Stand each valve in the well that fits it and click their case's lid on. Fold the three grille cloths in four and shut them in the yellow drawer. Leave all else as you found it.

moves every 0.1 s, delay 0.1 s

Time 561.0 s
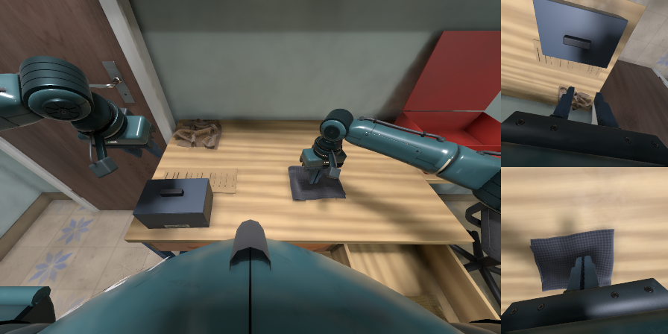C549 R553618336500600500401500487003e610559288 L439578326500592539400500499038e374532266 E500549

hold
hold
hold
R501500501500501500511
R503501503500501500525
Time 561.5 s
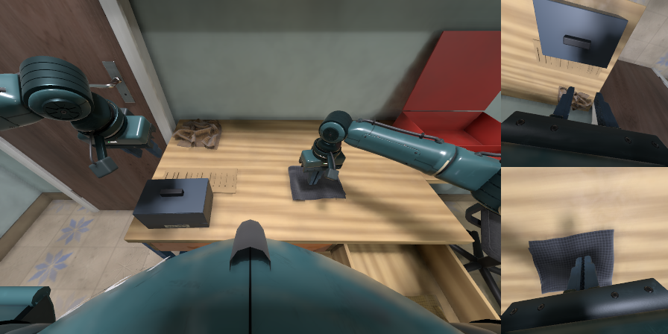C549 R553619336500600500401500487003e610559288 L439578326500592539400500499038e374532266 E500549

R505502504500502500500
R505502504500502500528
R505501504500502500500
R505501505500502500524
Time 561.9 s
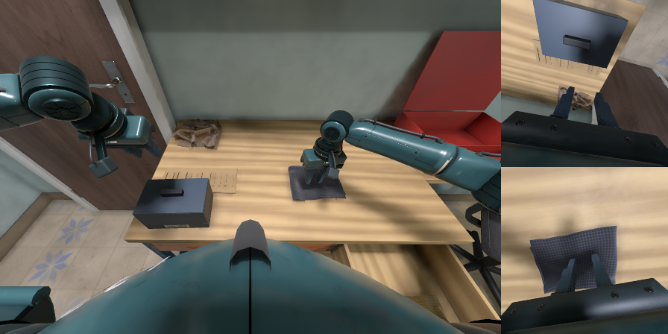C549 R554619338500600500401500490037e610559288 L439578326500592539400500499038e374532266 E500549

R505502505
R505502505500502500520
R505502504
R505503504500502500517
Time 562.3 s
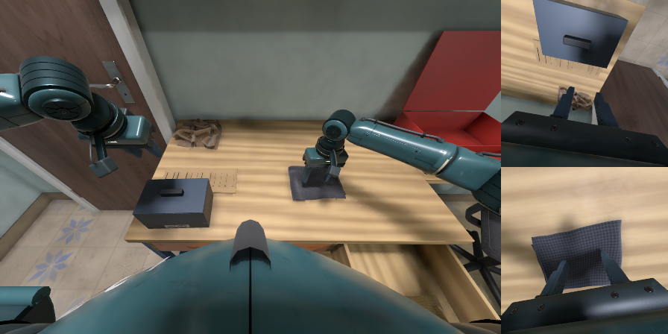C549 R557620340500600500400500493070e610559288 L439578326500592539400500499038e374532266 E500549

R505507504
R504510504500500500506e500499500
R503512503
R502512502
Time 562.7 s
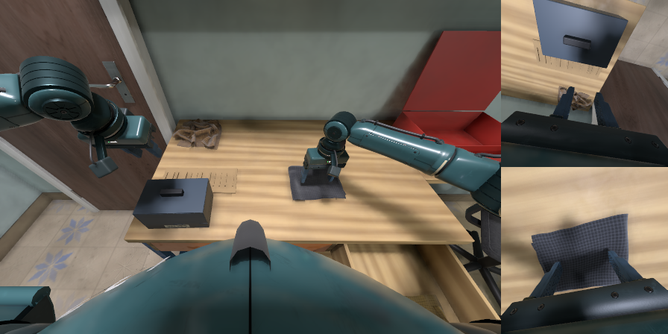C549 R559623341500600500400500494085e610560288 L439578326500592539400500499038e374532266 E500549

R500512500
R500509500
R500505500
hold
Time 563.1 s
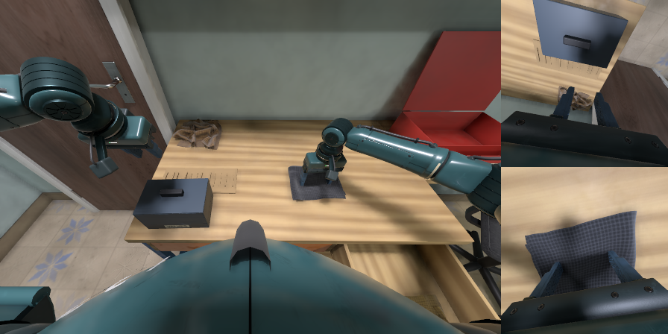C549 R559628341500600500400500494085e609561288 L439578326500592539400500499038e374532266 E500549

hold
R501501499
hold
R503501497
R506501495
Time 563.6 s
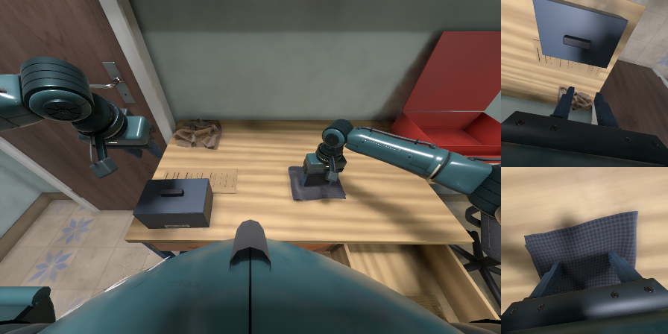C549 R560628341500600500400500494085e610561287 L439578326500592539400500499038e374532266 E500549

R509501493
R510501492500501500500
R511501492
R512501491
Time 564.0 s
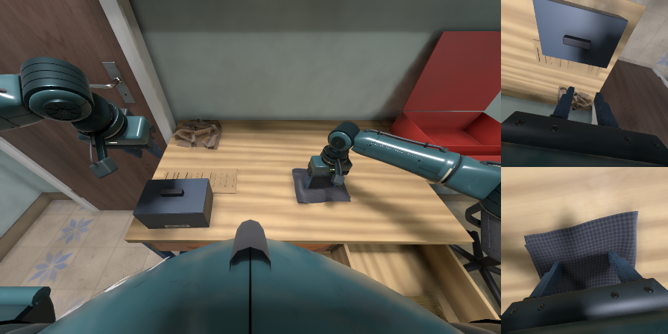C549 R564628338500600500400500495085e614561284 L439578326500592539400500499038e374532266 E500549

R512501491
R512501491
R512501491
R512501491
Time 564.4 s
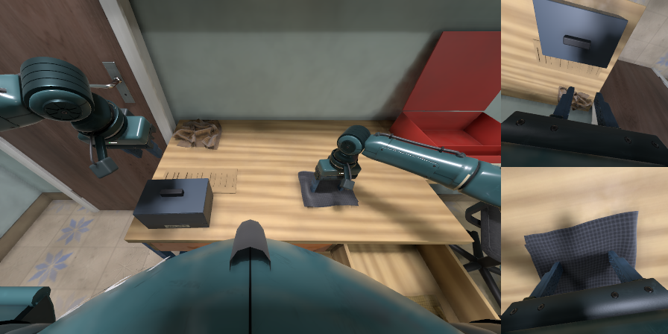C549 R569628334500600500400500494085e618560279 L439578326500592539400500499038e374532266 E500549

R511501491500501500500
R511501491
R512501491
R511501492
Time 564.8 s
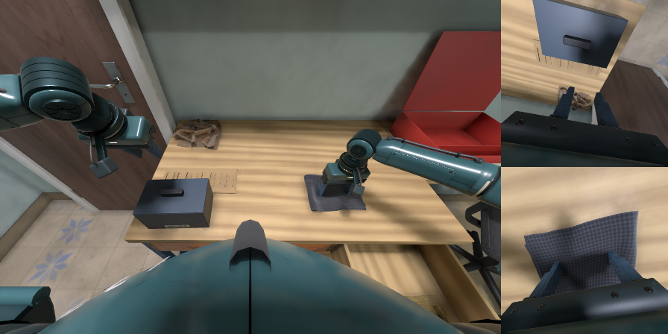C549 R573628330500600500400500495085e621558275 L439578326500592539400500499038e374532266 E500549

R509501493
R507501494
R505501496
hold
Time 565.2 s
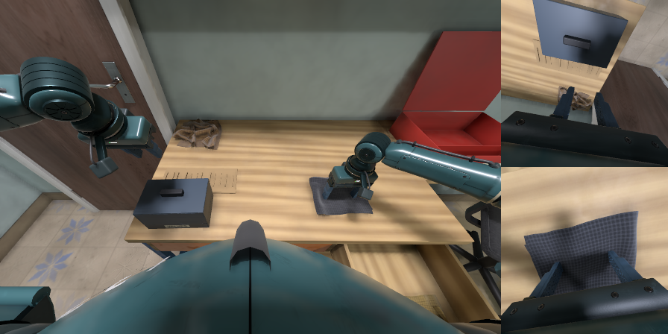C549 R576628328500600500400500495085e624557272 L439578326500592539400500499038e374532266 E500549

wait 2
R501501499
R502501499
R504501497
R507501494
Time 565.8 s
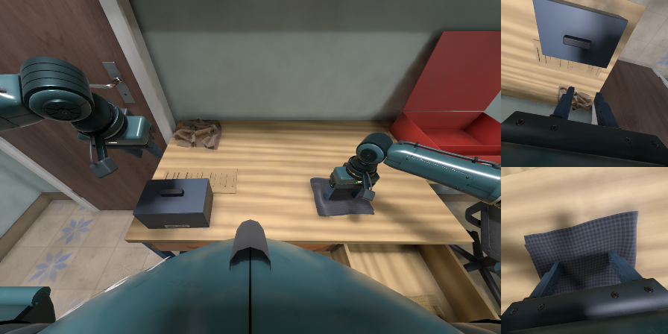C549 R577628327500600500400500495085e624557271 L439578326500592539400500499038e374532266 E500549

R510501492
R512501491499501500500
R513501489
R513501489
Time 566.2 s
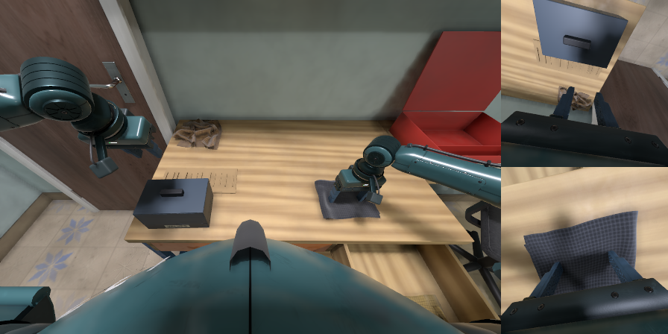C549 R581628324500600500400500496085e627555266 L439578326500592539400500499038e374532266 E500549

R513501489
R514501489
R514501489
R514501489
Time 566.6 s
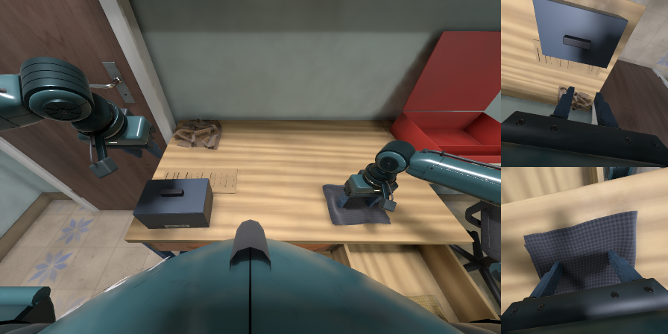C549 R587628319500600500400500496085e630553261 L439578326500592539400500499038e374532266 E500549

R514501489
R514501488
R513501488500501501500
R513501489
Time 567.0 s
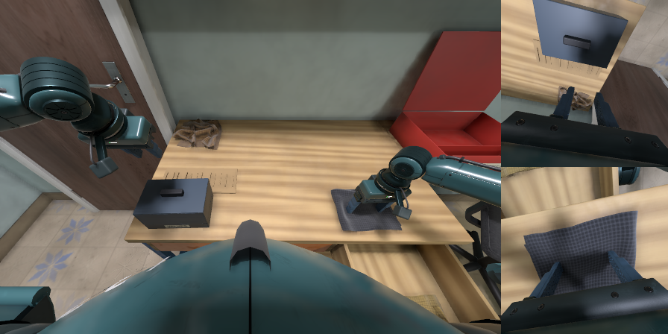C549 R593628314500600500400500496085e633550254 L439578326500592539400500499038e374532266 E500549

R514501489
R514502489
R514502489
R513501488
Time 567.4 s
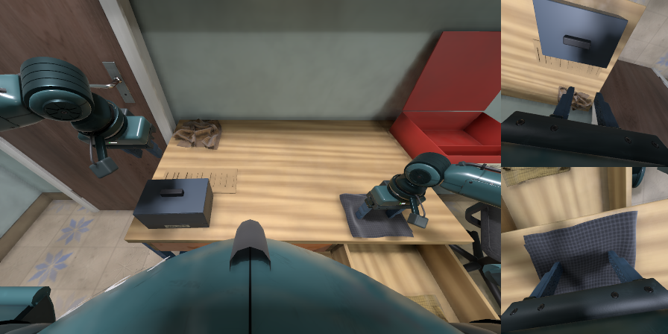C549 R599628310500600500400500497085e635546248 L439578326500592539400500499038e374532266 E500549

R513502488
R514502488
R514502489
R514502489
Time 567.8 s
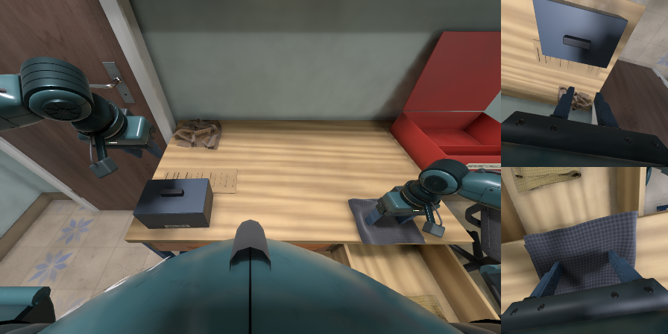C549 R604628305500600500400500497085e636543243 L439578326500592539400500499038e374532266 E500549

R513502489
R513502489500501500500
R511502490
R508502492
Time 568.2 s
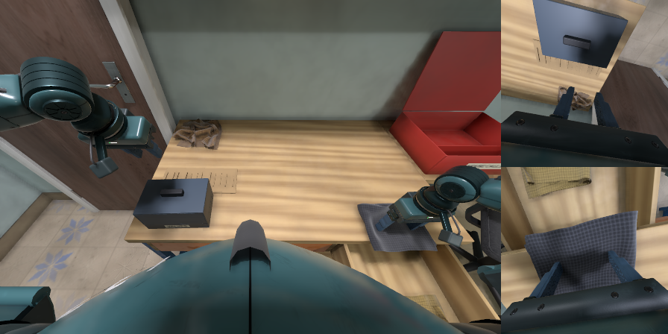C549 R610628300500600501400500497085e636539238 L439578326500592539400500499038e374532266 E500549

R505502495
R503502498
hold
hold
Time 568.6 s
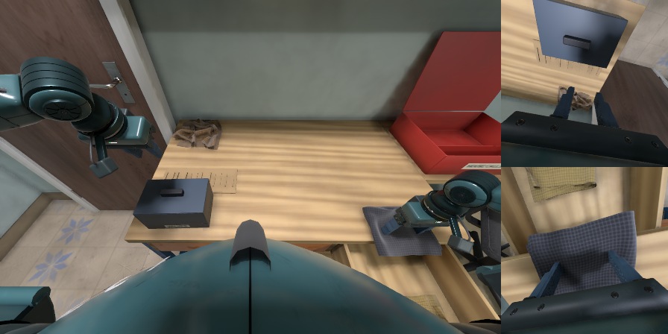C549 R612628299500600501400500497085e636538237 L439578326500592539400500499038e374532266 E500549

hold
R501500500
R501498499500499500500
R500493499501498500500
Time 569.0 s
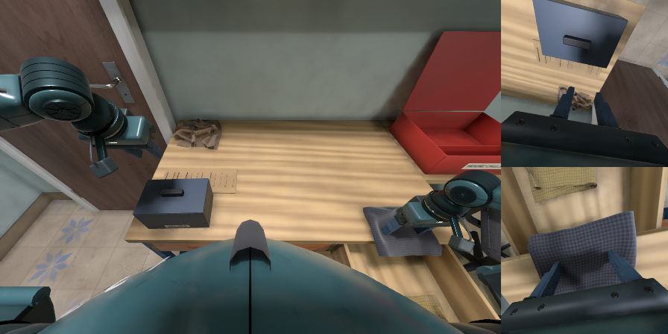C549 R612628298500600500400500497085e636538236 L439578326500592539400500499038e374532266 E500549

R499487499502497500500
R500482499503495500500
R500481497504493499500
R501483495506491498500
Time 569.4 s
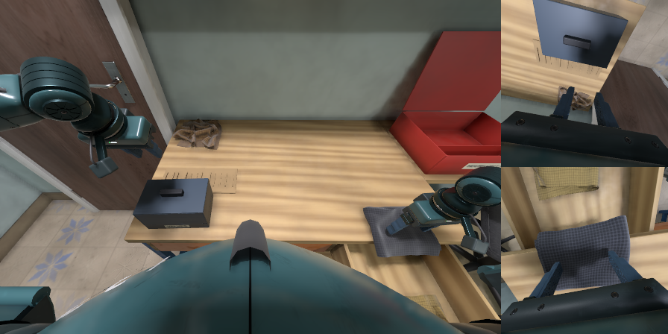C549 R612621297501600505401501489085e636534232 L439578326500592539400500499038e374532266 E500549

R501486494507489498497
R501491493508487497500e497489480
R500494493509486496500
R500494493510485496500
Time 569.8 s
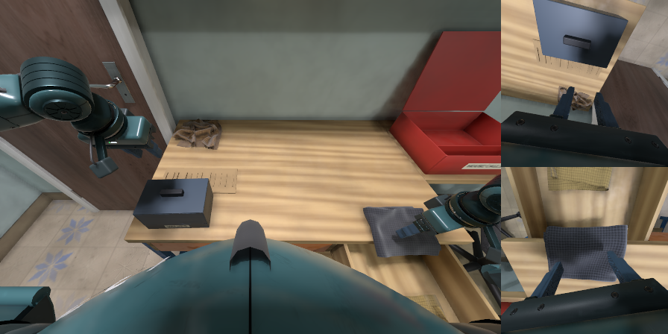C549 R612616295504598517405509471082e635529223 L439578326500592539400500499038e374532266 E500549

R500495491509485495497
R500495491509485495500
R500495492510485496500
R500495492510484496500
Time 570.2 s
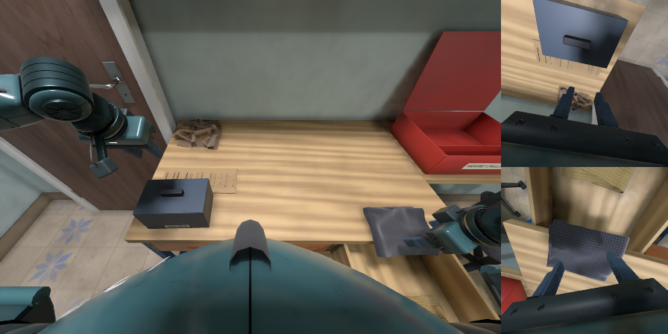C549 R612614291505595532415521452079e632522214 L439578326500592539400500499038e374532266 E500549

R500495492509485496497
R499495492509485495500
R500495492510485495500e489492480
R500496492510486495500
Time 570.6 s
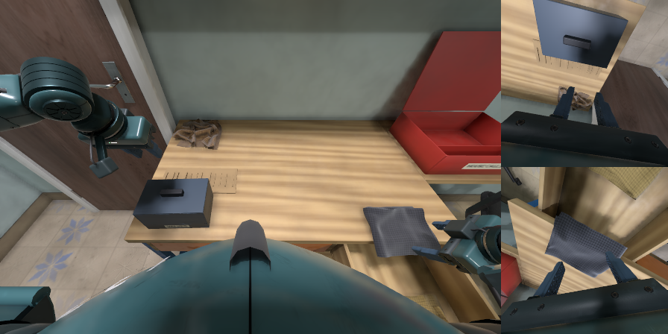C549 R612612287503589546430534438076e628516206 L439578326500592539400500499038e374532266 E500549

R500498492510487494497
R500501492511488492500
R501503492511489491500
R501504491511489490500
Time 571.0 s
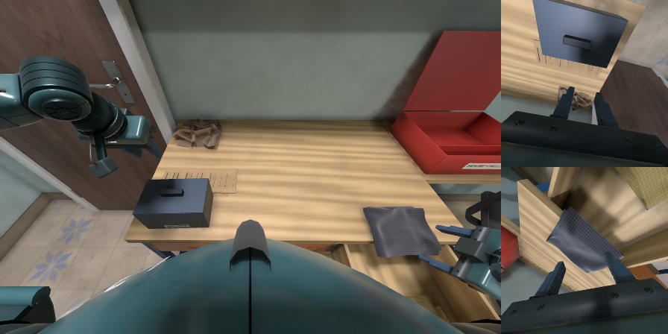C549 R612611284503580560447552433073e624519195 L439578326500592539400500499038e374532266 E500549

R501505491512490489500
R501505492512490489500
R500505492511490490497
R500505491511490490500
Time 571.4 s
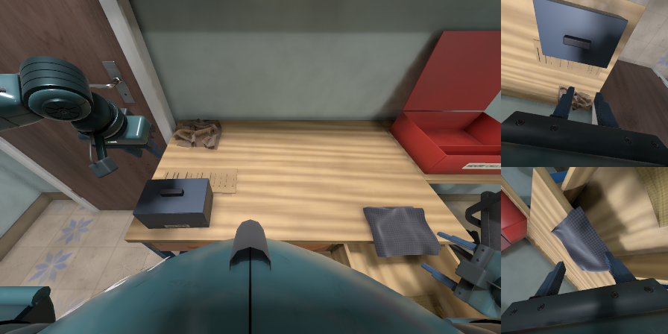C549 R612614280504568573467570437073e615530181 L439578326500592539400500499038e374532266 E500549

R500505491511491490496
R499505492509492492500
R499504494507493494500
R499504495506494495500e488512492
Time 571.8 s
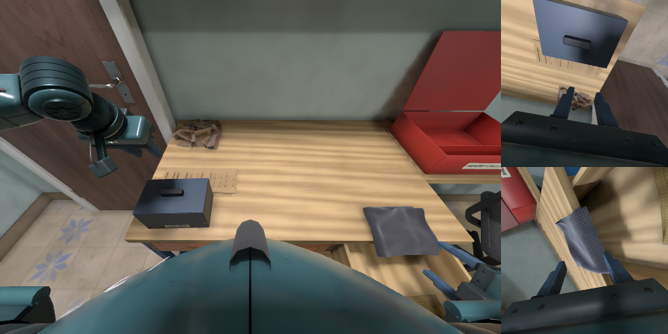C549 R612616276502557582484581444069e605540172 L439578326500592539400500499038e374532266 E500549

R500502496505496495500e493507494
Re498501499
R501500499501500499500e503497502
R500501500e507494504
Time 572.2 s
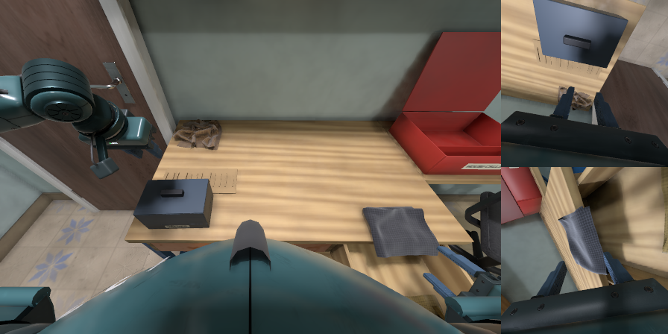C549 R612617275502553585489585448069e603541171 L439579326500592539400500499038e374533266 E500549

Re512490508
Re513489509
Re510490508 Le500499500
Re509492508
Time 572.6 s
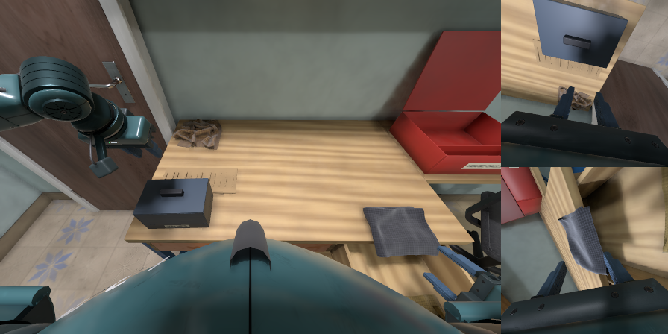C549 R612617275502553585490585448069e608536174 L439578326500592539400500499038e374532266 E500549

Re510491509
Re512488511
Re515486515
Re517485519
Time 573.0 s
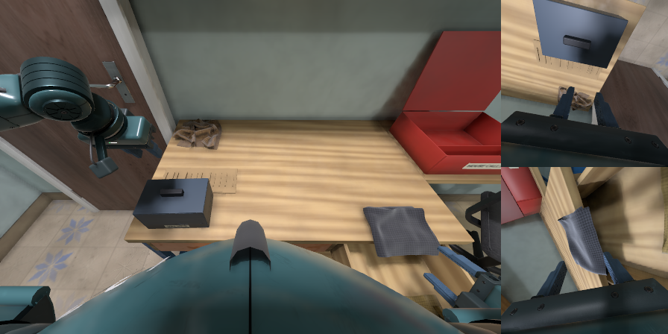C549 R612617275502553585490585448069e614531179 L439578326500592539400500499038e374532266 E500549

R500500499e517484521
Re518484525
Re518484527
R500501500e517486527
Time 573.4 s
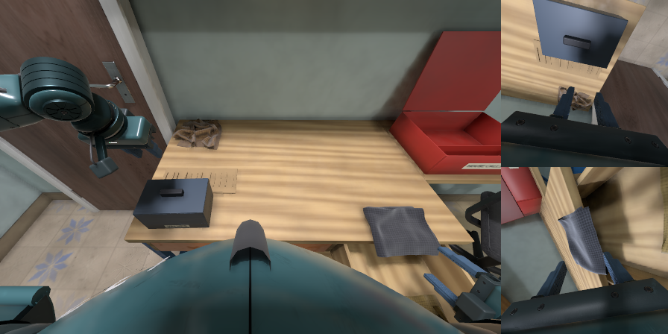C549 R612617275502553585490585448069e621524190 L439578326500592539400500499038e374532266 E500549

Re515489527
Re514489528
Re513490529
R500500500e511492528
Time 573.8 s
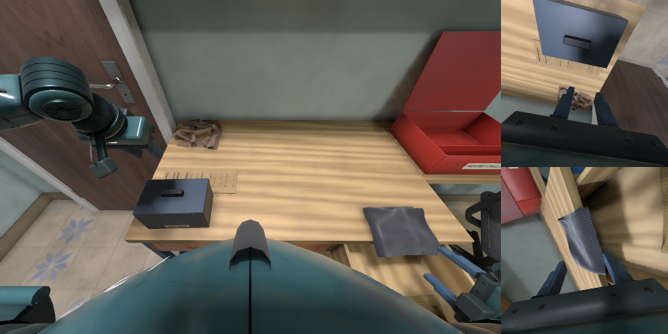C549 R612617275502552585490585448069e627520202 L439578326500592539400500499038e374532266 E500549

Re509494526
Re508495526
R500500500e507496525
Re506497524
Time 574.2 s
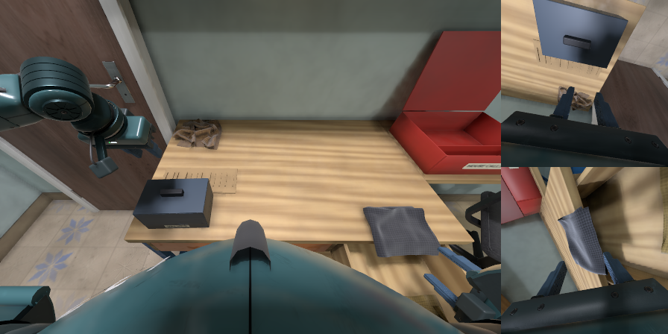C549 R612617275502552585490585448069e631517213 L439578326500592539400500499038e374532266 E500549

Re505498523
R500500499e504499520
Re504499520
Re503499520
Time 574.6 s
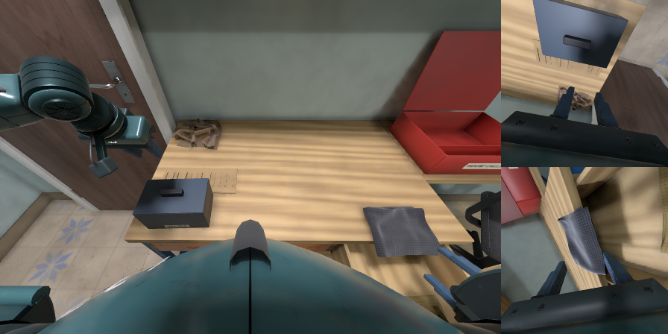C549 R612616275502552585490585448069e633516222 L439578326500592539400500499038e374532266 E500549

Re502501518
R500502499501500499500e503504516
R500506497505497496500
R500511496509495494500
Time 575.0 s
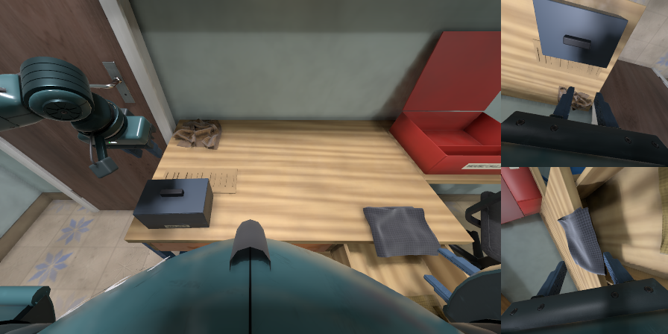C549 R612618274501550587494587451069e634519229 L439578326500592539400500499038e374532266 E500549

R500516497511496495500
R500519500510498497500
R499519504509499499500
R499518507507500500500
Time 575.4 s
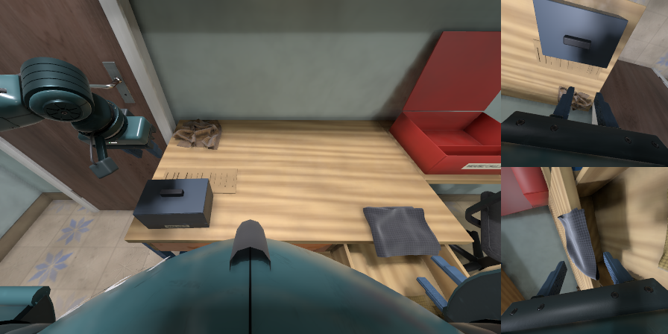C549 R612625274499536593500593464069e636535232 L439578326500592539400500499038e374532266 E500549

R500514508504500500500
R501509508502500500500
R500505506
R500502504
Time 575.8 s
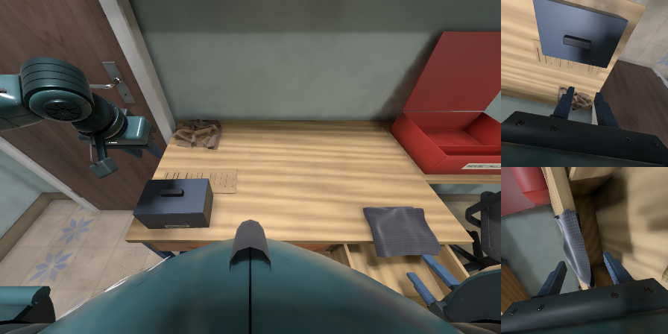C549 R612630278499532595500595468069e636542234 L439578326500592539400500499038e374532266 E500549

hold
hold
R500501504
R500501509
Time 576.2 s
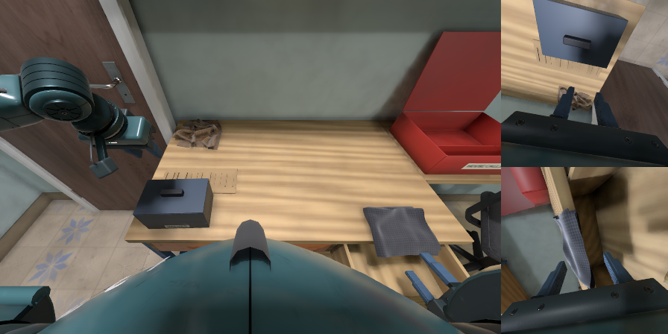C549 R612630279499532595500595468069e636542234 L439578326500592539400500499038e374532266 E500549

R499501512
R499501513
R500502515
R500502515
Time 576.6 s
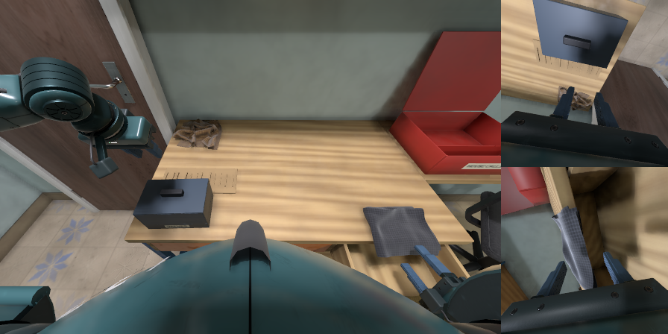C549 R612631285499532595500595468069e636542234 L439578326500592539400500499038e374532266 E500549

R500502514
R500501513500500499486
R500499509
R500498503500500500473
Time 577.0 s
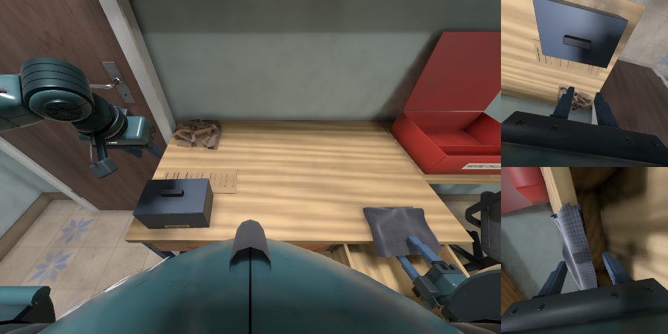C549 R612631290500532595501595468058e636543235 L439578326500592539400500499038e374532266 E500549

R500498500
R500498499500500500477
R500497498
R500496497500500500479
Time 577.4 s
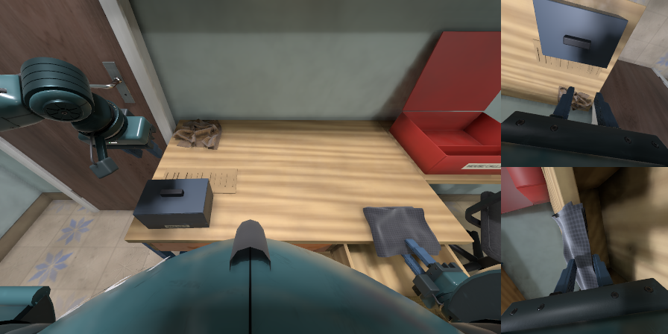C549 R612630290500532595500595468026e636542234 L439578326500592539400500499038e374532266 E500549

R500497497
R500497497
hold
hold
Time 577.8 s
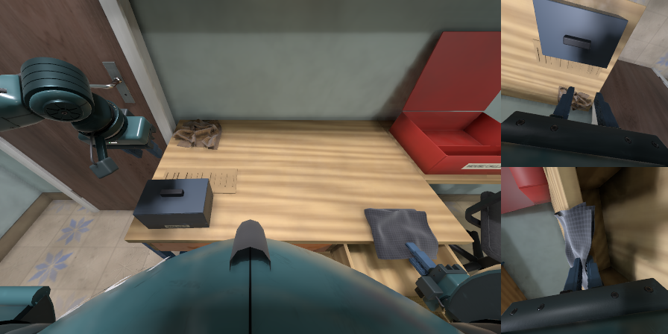C549 R612629288500532595500595468010e636541234 L439578326500592539400500499038e374532266 E500549

R500500500500500500495
R500500500500500500495
R500500500
hold
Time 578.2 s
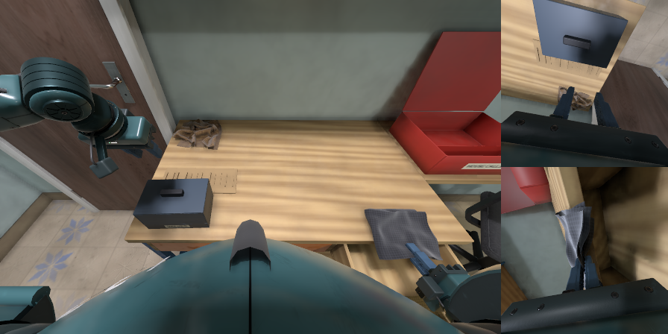C549 R612628289500531595500595469005e636540234 L439578326500592539400500499038e374532266 E500549

hold
R500501500500500500490
hold
hold
hold
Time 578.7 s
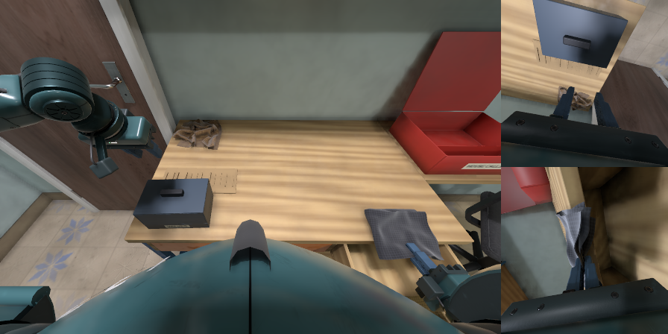C549 R612628289500531595501595469005e636541234 L439578326500592539400500499038e374532266 E500549

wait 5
R500502499
R500502498
R500503495
R500503492
R500504488498500501500
R501505486
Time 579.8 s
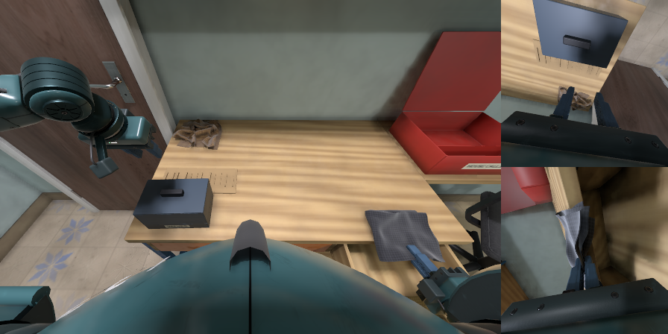C549 R612629286500531595500595469004e636541234 L439578326500592539400500499038e374532266 E500549

R501505487499500500500
R500507487498500500500
R500508486497500500500
R500508486497500500500
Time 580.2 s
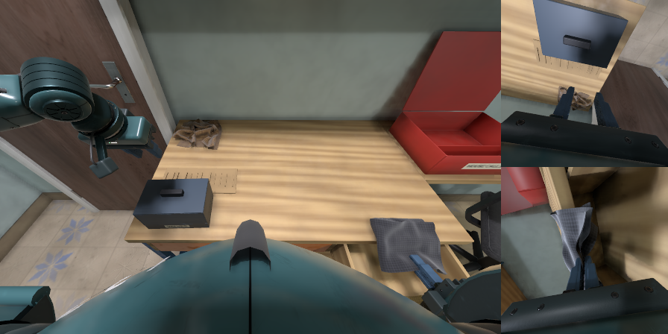C549 R612631280499534594500594466004e636542234 L439578326500592539400500499038e374532266 E500549

R500509487497500500500
R500510487496500500500
R500511487495500500500
R500512487493500500500
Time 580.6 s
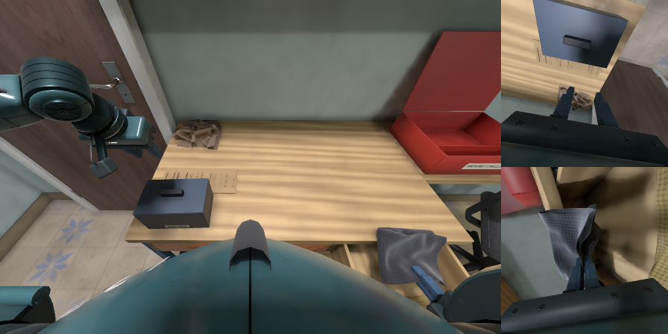C549 R612635274499539592500592461004e636544234 L439578326500592539400500499038e374532266 E500549

R500512488492500500500
R500512488492500500500
R500512488493500500500
R500513488492500500500
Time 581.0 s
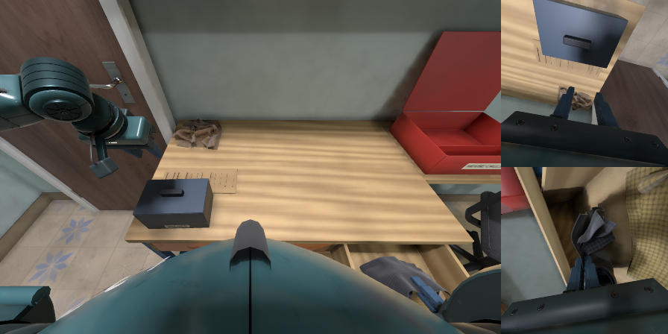C549 R612641269499549587500587451004e636544234 L439578326500592539400500499038e374532266 E500549

R500512489492500500500
R499511489493500500500
R499509491495500500500
R500507493496500500500
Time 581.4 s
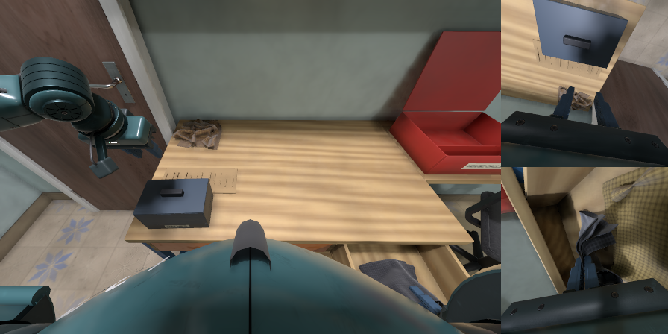C549 R612646264500558582500582442004e636545234 L439578326500592539400500499038e374532266 E500549

R500505495497500500500
R500503497
R500501499499500500500
hold
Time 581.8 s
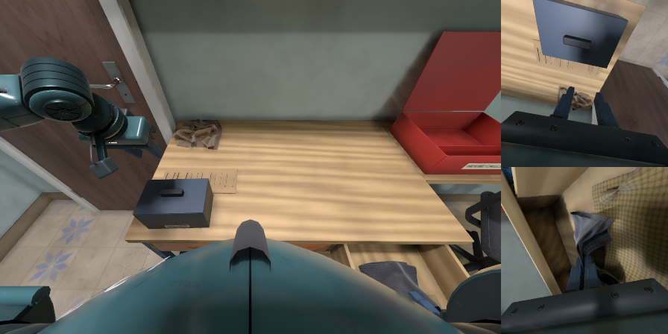C549 R612648262500560580500580440004e636545234 L439578326500592539400500499038e374532266 E500549

hold
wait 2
R500501501
hold
R499502502499500500500
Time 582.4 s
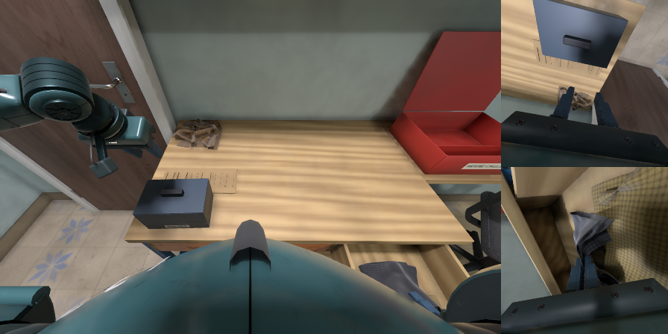C549 R612648263500561579500579439004e636545234 L439578326500592539400500499038e374532266 E500549

R498502504498500500500
R497503506498500500500
R497504507498499500500
R497505507497499500500
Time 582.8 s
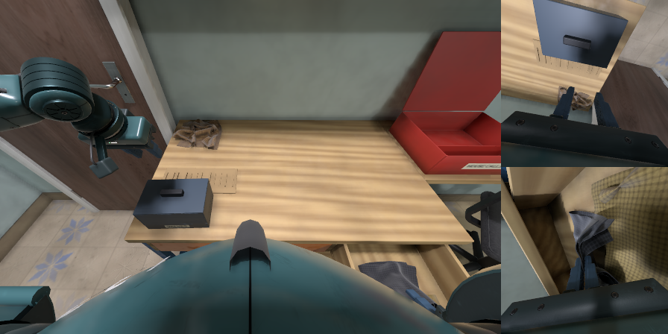C549 R611649265500562578500578438004e636545234 L439578326500592539400500499038e374532266 E500549

R497506507497500500500
R496506507497500500500
R495506507497500500500
R495506506496500500500
